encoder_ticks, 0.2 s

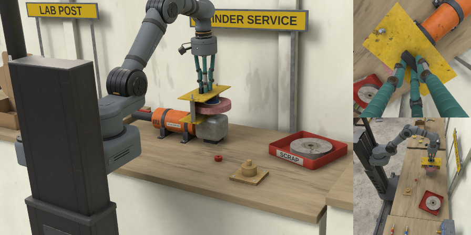R joints -5 9 37 71 -25 86 -29, 648 -16 222, 0 0 -100, 0 100 0, 25. Torso joints 749. Camera -927 -972 753, 77 54 -33, 55 -83 -6
1990,2153,2468,2855,1767,3024,1718,25,749

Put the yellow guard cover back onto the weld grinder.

1990,2153,2469,2855,1767,3024,1718,48,750
